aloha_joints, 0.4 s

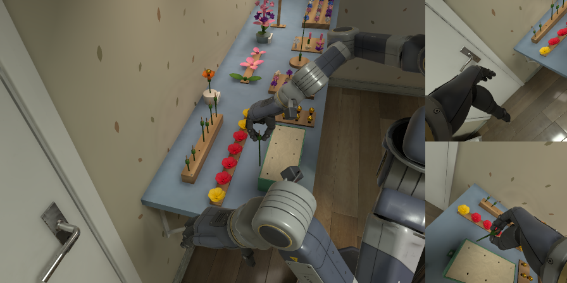R joints 18 75 -86 106 41 -85 71, 456 22 209, 1 0 -100, 97 25 1, 8, tips 15 35 124, 24 59 126, 6 56 125, -10 41 64, -22 39 59. L joints 90 52 -37 119 67 -111 -4, 334 422 303, 0 0 -100, -100 0 0, 96, tips 15 12 123, 21 -106 124, 4 -106 125, -13 -107 122, -28 -104 102. Torso joints 590. Base. Camera 148 676 872, 43 -59 -69, -84 -54 -6
[1.574, 0.902, -0.638, 2.070, 1.169, -1.944, -0.069, 1.00, 0.015, 0.012, 0.123, 0.021, -0.106, 0.124, 0.004, -0.106, 0.125, -0.013, -0.107, 0.122, -0.028, -0.104, 0.102, 0.321, 1.315, -1.509, 1.858, 0.719, -1.489, 1.248, 0.08, 0.015, 0.035, 0.124, 0.024, 0.059, 0.126, 0.006, 0.056, 0.125, -0.010, 0.041, 0.064, -0.022, 0.039, 0.059, 0.590, 0.000, 0.000, 0.000]

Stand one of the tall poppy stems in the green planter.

[1.573, 0.904, -0.638, 2.069, 1.169, -1.944, -0.067, 1.00, 0.015, 0.012, 0.123, 0.021, -0.106, 0.124, 0.004, -0.106, 0.125, -0.013, -0.107, 0.122, -0.028, -0.104, 0.102, 0.312, 1.291, -1.536, 1.955, 0.692, -1.557, 1.328, 0.05, 0.015, 0.036, 0.124, 0.023, 0.057, 0.125, 0.006, 0.056, 0.125, -0.010, 0.041, 0.064, -0.021, 0.039, 0.058, 0.589, 0.000, 0.000, 0.000]
